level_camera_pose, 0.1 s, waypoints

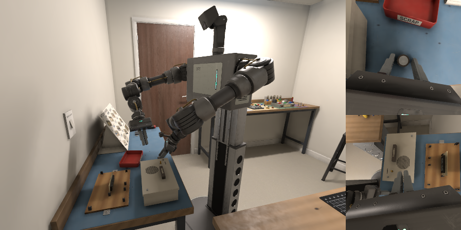R -141 338 703, 29 82 -49, -88 3 -47, 5. L -78 497 836, -57 82 -1, -1 0 100, 46. Base. Camera 518, 0 27 96, 100 0 0
R465584426529582451412503453005 L481624459443582499499500600046 B500500500

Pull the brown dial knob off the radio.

R462587436528585455405518475039 L481614457443582499498500600046
